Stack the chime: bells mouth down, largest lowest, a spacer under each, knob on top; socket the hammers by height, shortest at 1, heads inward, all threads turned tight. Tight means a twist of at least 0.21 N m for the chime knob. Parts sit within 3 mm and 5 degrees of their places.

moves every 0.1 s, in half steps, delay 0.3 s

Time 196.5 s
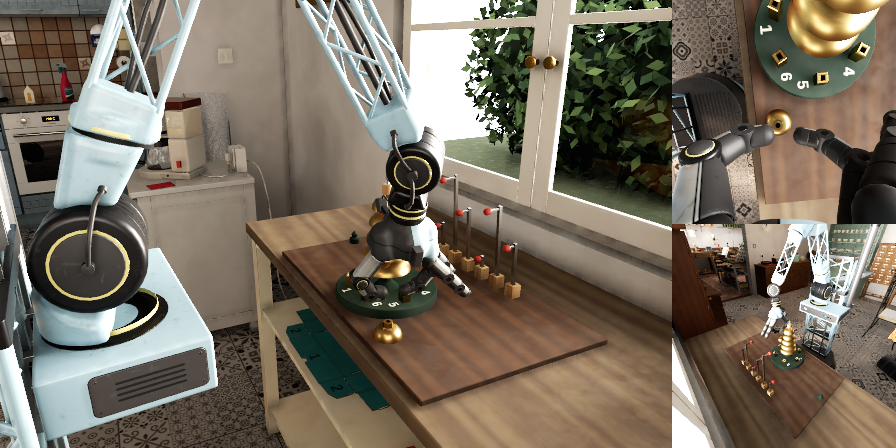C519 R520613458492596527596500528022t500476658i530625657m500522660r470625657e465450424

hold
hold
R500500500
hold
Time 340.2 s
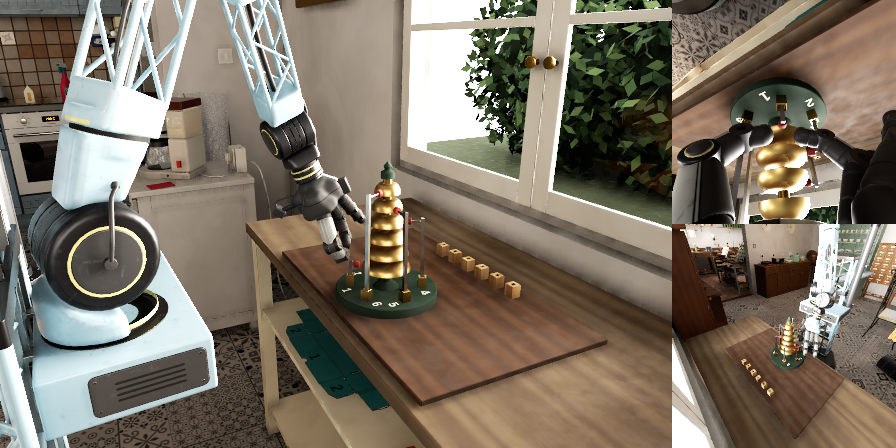C519 R498603502538593504510492599024t500475658i530624657m500522660r470622660e447446435

R463418504497498524500
R461416504497500527500
R458408507497500530500
R455406507497500530500
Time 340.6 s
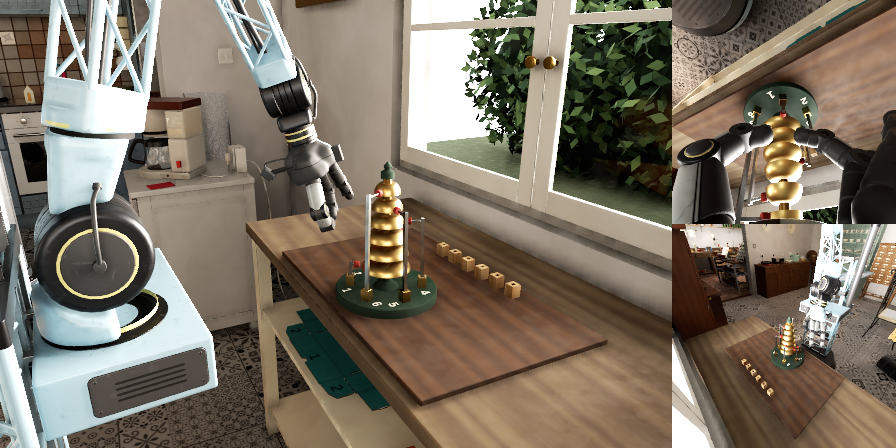C519 R492589502527596502511495599024t500475658i530624657m500522660r470622660e439442426

R461416507498498528500
R470438505499500521500
R483462504498500514500
R490480502498500509500
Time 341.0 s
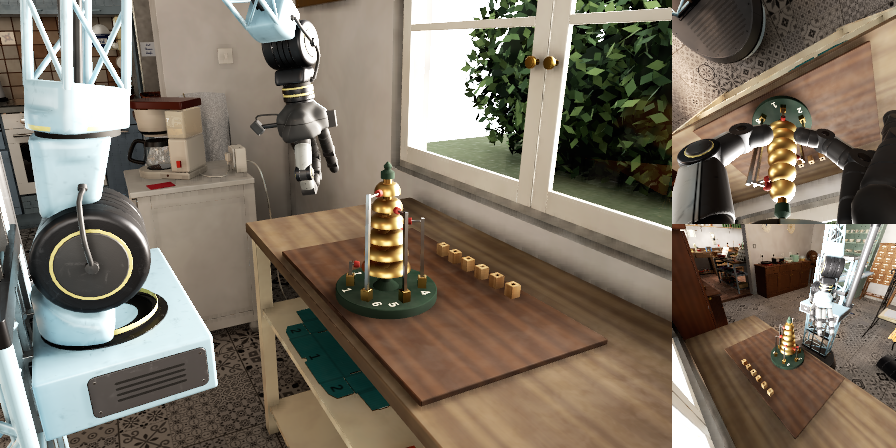C519 R481569503507600501511498599024t500475658i530624657m500522660r470622660e426440418

R497490500
R500496500
R500498500
hold
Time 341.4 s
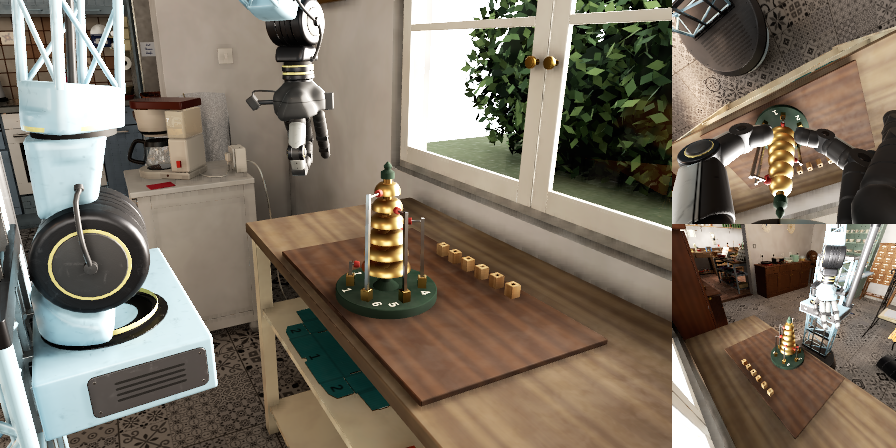C519 R479564504500600500510500599024t500475658i530624657m500522660r470622660e424440417

hold
hold
hold
hold
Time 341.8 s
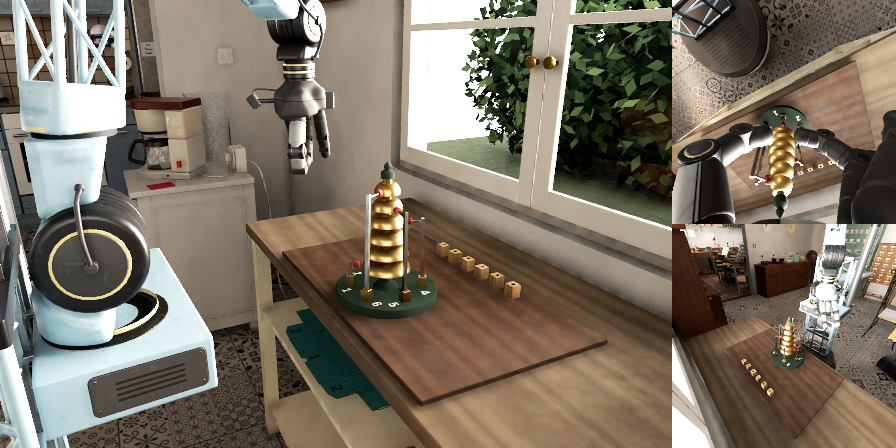C519 R479563504500600500510500599024t500475658i530624657m500522660r470622660e425440417

hold
hold
hold
hold
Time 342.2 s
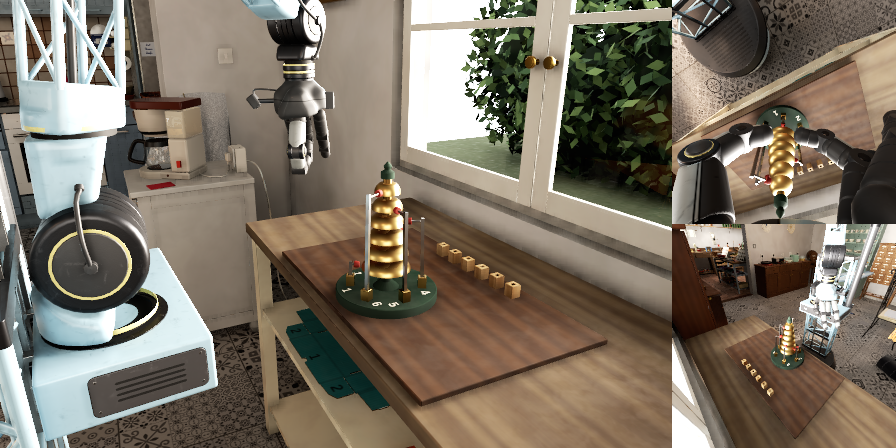C519 R479563504500600500510500599024t500475658i530624657m500522660r470622660e425440417

hold
hold
hold
hold
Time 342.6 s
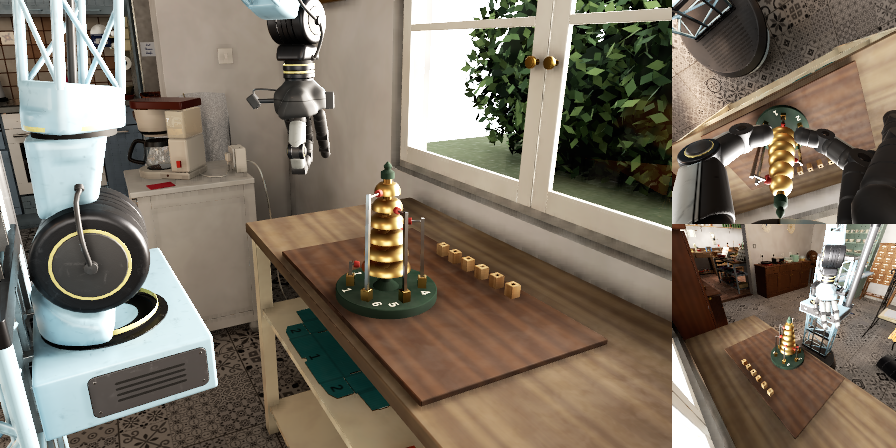C519 R479563504500600500510500599024t500475658i530624657m500522660r470622660e425440417

done
